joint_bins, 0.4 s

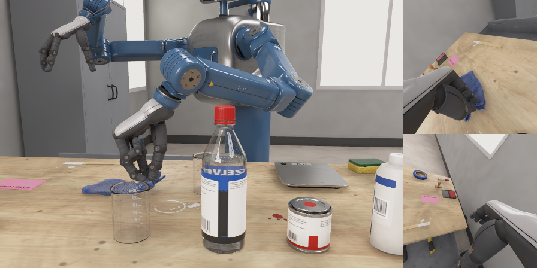R joints 86 30 -67 103 56 -97 63, 777 -63 1225, 0 0 -100, 100 0 0, 136, tips 21 -15 175, 30 148 177, 6 149 178, -18 150 173, -40 147 146. L joints 47 49 -28 68 81 -84 -55, 801 524 951, -4 7 -100, -54 84 8, 0, tips 18 -53 177, 30 -71 178, 7 -72 178, -14 -60 80, -31 -59 72. Torso joints 435. Camera 1197 1218 1199, -62 -76 -18, -77 63 0

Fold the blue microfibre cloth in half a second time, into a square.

128 128 128 128 128 128 128 255 128 128 128 128 128 128 128 128 128 128 128 128 128 128 128 167 106 91 114 85 95 154 0 128 128 128 128 128 128 128 128 128 127 127 128 128 128 128 128
